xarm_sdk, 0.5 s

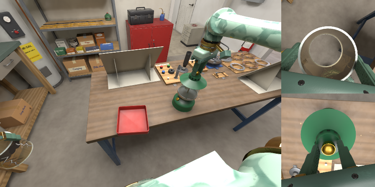R 442 -443 1120, 0 0 -100, -18 98 0, 36. L 406 406 1035, 36 10 -93, 26 -96 0, 103. Base. Head -20 47. Camera 119 -27 1443, 64 -23 -73, -34 -94 0
right.set_servo_cartesian([441.7, -442.7, 1120.4, -179.9, -0.3, -169.9])
right.set_gripper_position(277)
left.set_servo_cartesian([405.7, 406.3, 1034.9, -180.0, -21.8, 15.2])
left.set_gripper_position(799)
base.move(0.0, 0.0, 0.0)
head.move(-20.1, 47.1)

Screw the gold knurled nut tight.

right.set_servo_cartesian([441.3, -442.9, 1120.1, -180.4, 0.0, -107.0])
left.set_servo_cartesian([405.3, 406.2, 1035.8, -180.0, -21.8, 15.1])
left.set_gripper_position(723)
head.move(-19.9, 47.2)
